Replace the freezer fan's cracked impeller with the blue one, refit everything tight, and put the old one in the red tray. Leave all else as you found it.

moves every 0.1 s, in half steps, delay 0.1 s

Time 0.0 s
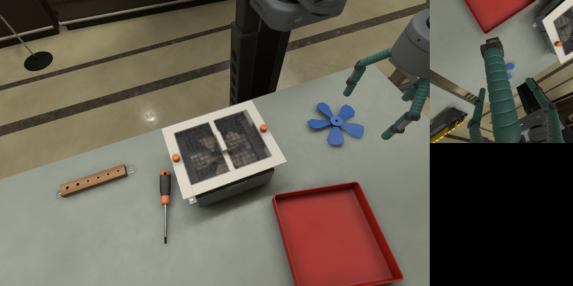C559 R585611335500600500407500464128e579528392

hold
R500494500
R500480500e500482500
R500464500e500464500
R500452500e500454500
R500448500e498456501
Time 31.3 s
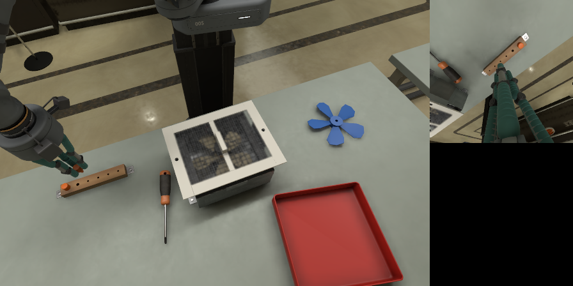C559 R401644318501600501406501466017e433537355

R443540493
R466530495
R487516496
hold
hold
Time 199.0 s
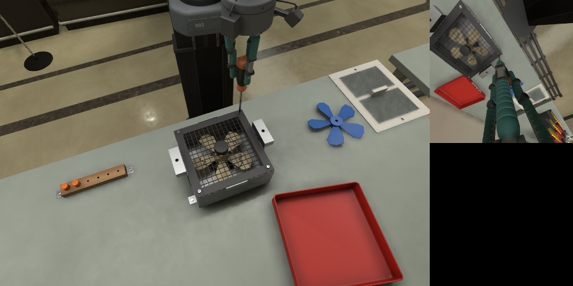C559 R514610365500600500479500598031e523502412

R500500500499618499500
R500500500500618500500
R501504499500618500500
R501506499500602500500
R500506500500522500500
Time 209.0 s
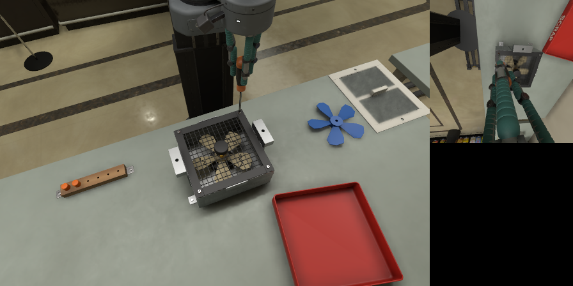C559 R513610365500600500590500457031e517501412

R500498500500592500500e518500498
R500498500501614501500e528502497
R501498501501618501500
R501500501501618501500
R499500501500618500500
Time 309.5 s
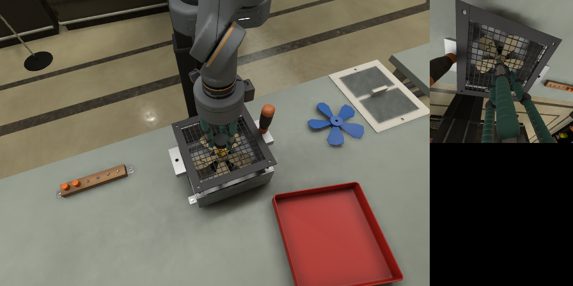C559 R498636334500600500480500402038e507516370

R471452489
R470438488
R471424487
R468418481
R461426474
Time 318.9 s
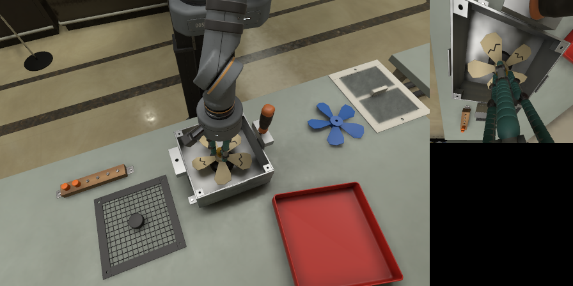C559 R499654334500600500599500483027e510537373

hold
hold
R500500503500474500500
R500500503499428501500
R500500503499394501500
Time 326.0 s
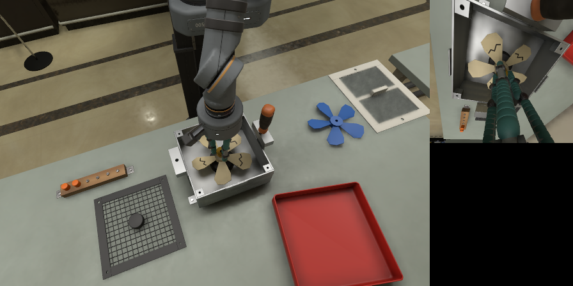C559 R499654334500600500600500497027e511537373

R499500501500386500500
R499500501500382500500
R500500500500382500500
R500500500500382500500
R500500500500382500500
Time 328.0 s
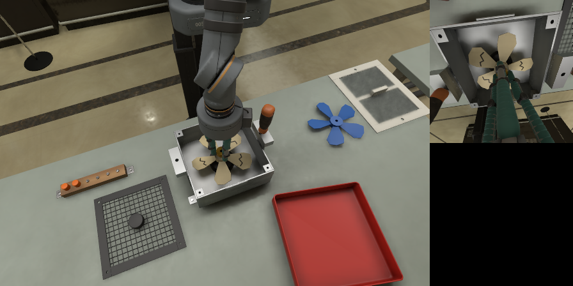C559 R499653334500600500463500407027e509532368

R500500503500382500500
R500500503500382500500e499498499
R499500501501382501500
R499500501500390503500
R499500501499430501500
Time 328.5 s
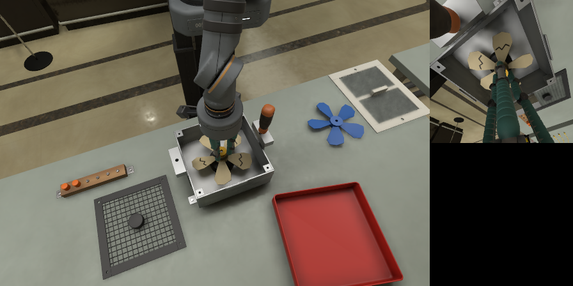C559 R499653334500600500564500423027e509531367

R499500501500474500500
R499500501500496500500
hold
hold
R499500501500550500510
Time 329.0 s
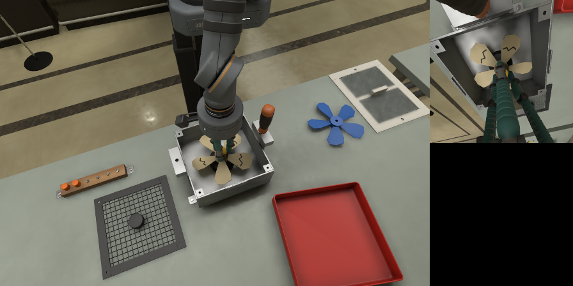C559 R499653334500600500573500432027e509531367

R499500501500598500500
R499500501500618500500
R500500500500618500500e504510507
R500500500500620500500
R500500500500620500500
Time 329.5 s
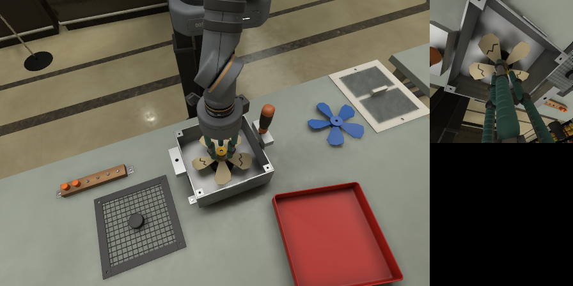C559 R499653334500600500481500402037e509532368

R499500499500618500500
R499500499500618500500
R500500500500618500500e504506510
R500500500500618500500
R501500501500618500500
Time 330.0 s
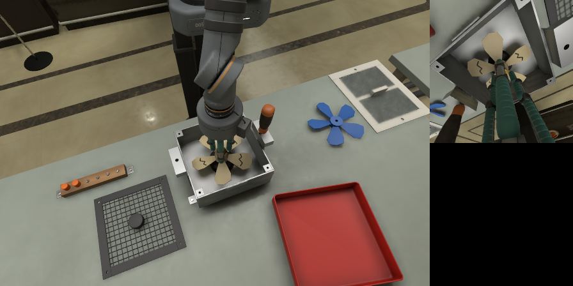C559 R499653334500600501404500472037e510533369

R501500499500618500500
R501500499500618500500
R500500500500618500500
R500498500497618500500
R500498500499618501500e502506513
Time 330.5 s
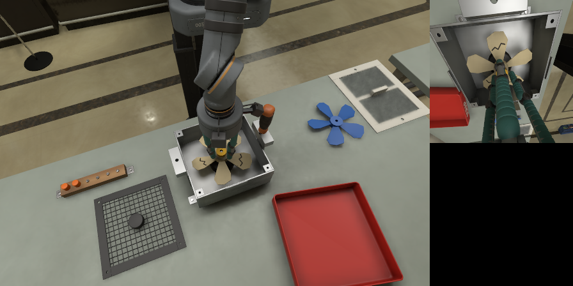C559 R499653334500600500431500573037e510534370

R500500500500618500500
R500500500500618500500
R499500499500618500500
R500500500500618500500
R500500500500618500500
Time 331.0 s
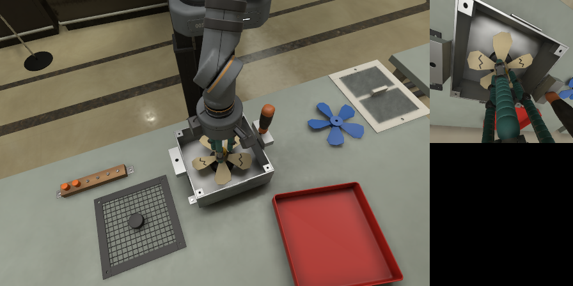C559 R499653334500600500533500594037e510535372

R500500500500618500500
R500502500500618500500
R500502500500618500500
R500500500500618500500
R500498500500610500500
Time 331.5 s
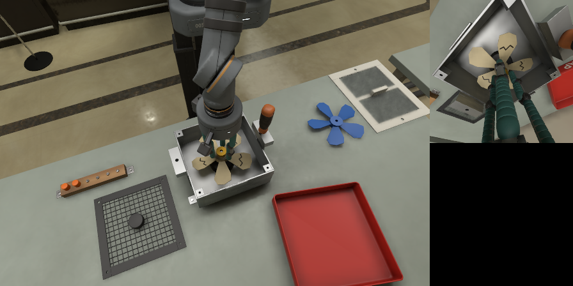C559 R499653334500600500599500514037e510536372

R500500500500570500500
R500500500500526500500
Re502510510
hold
hold
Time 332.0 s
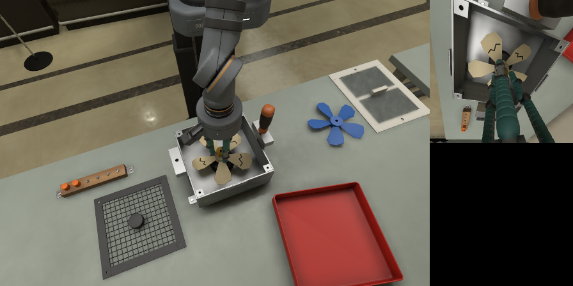C559 R499653334500600500598499483037e510537374

R500500500500500500487
hold
hold
hold
R499500501501492501500
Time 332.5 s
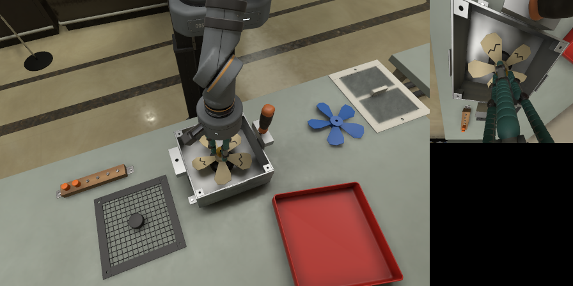C559 R499653334501600500598499483028e510537374

R499500501501452501500
R499500501500408500496
R499500501500386500500
R499500501500380500500
R499500501500380500500e499498499
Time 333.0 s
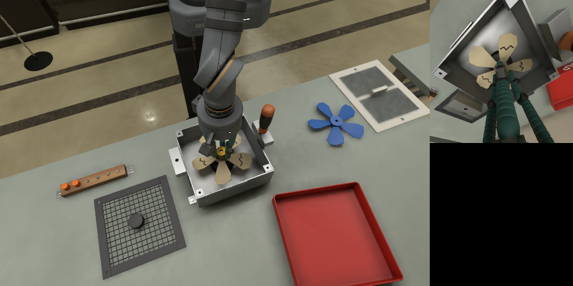C559 R499653334500600500582500557027e510536372

R500500500500382500500
R500500500500382500500
R500500500500382500500
R500500500500382500500e500498503
R500500500500380500500
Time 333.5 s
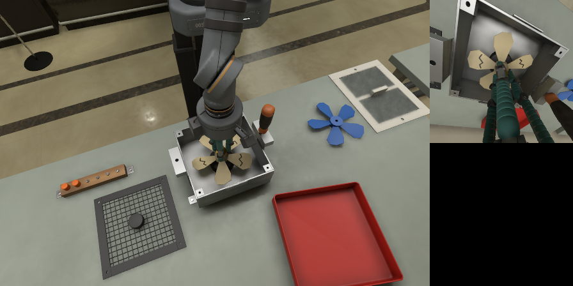C559 R499653334500600500487500599027e510535372

R501500501500380500500
R501500501500382500500
R501500501500382500500
R501500501500382500500
R501500501500382500500
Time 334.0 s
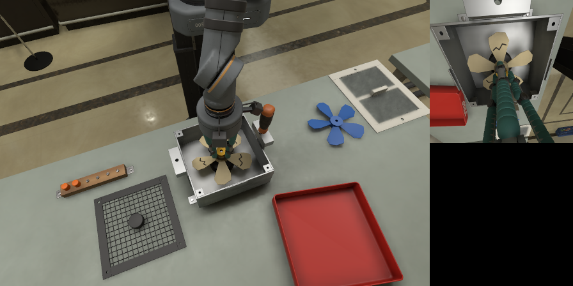C559 R499653334500600500406500533027e510534370

R501500501500382500500e500498497
R500500503500380500500
R500500503501382501500
R500500503501382501500
R500500503501382501500e501496499
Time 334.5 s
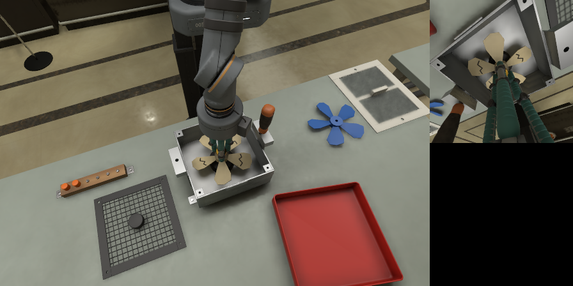C559 R499653334500600500427500431027e509532369

R500500503501382501500
R500500503501382501500
R500500503501382501500
R500500503501382501500e500494494
R500500503500382500500
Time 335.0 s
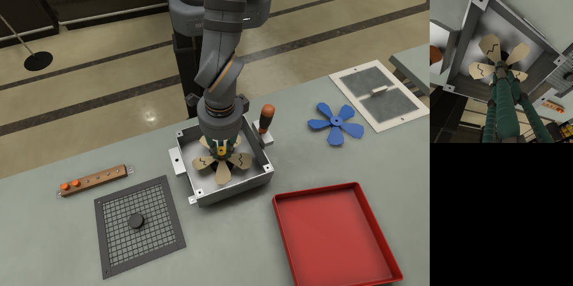C559 R499653334500600500527500404027e509531367

R499500501500388500500
R499500501501430501500
R499500501501474501500
hold
hold
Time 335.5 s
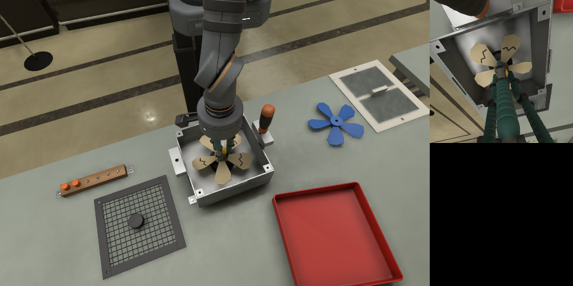C559 R499653334500600500573500432027e508530366

R499500501500550500510e503504508
R499500501500598500500
R499500501500618500500
R500500500500618500500
R499500499500620500500e504508510
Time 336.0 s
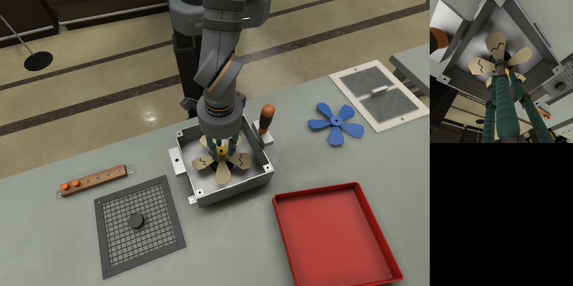C559 R499653334500600500503500400037e509531368

R500500500500618500500
R501500501500618500500
R500500500500618500500
R500500497500618500500
R500500500500620500500
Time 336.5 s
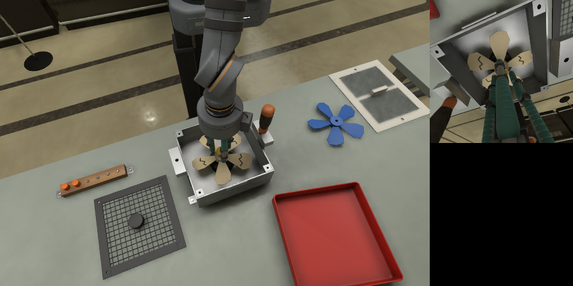C559 R499653334500600500412500452037e510533369

R501500501500618500500
R500500500500618500500
R499500499500618500500
R499500499500618500500
R500500500499618499500
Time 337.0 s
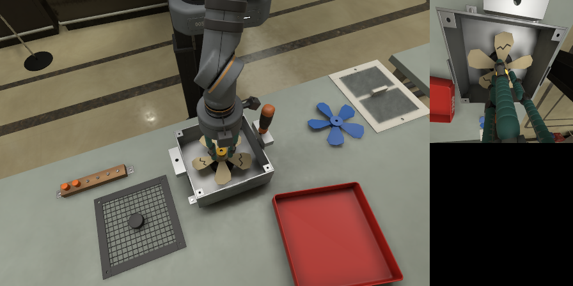C559 R499653334500600501417500556037e510533369

R501500501499618499500
R501500501500618500500
R500500500500618500500
R499500499500618500500
R500500500500618500500
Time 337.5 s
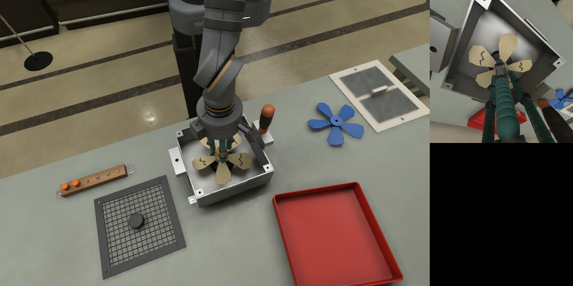C559 R499653334501600500512500599037e510534370

R500500500500618500500
R500500500500620500500
R500500500500618500500
R500500500500618500500e505518521
R500500500500618500500
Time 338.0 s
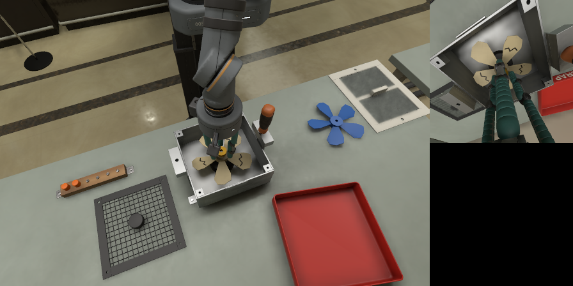C559 R499653334500600500594500535038e510535373

R501498501500610500500
R500498497500570500500
hold
R500500500501504501500
hold
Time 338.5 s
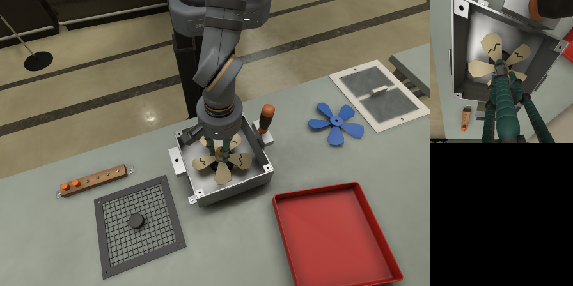C559 R499653334500600500598500482037e511536374

hold
R500502500500500500487
hold
R500500500
hold
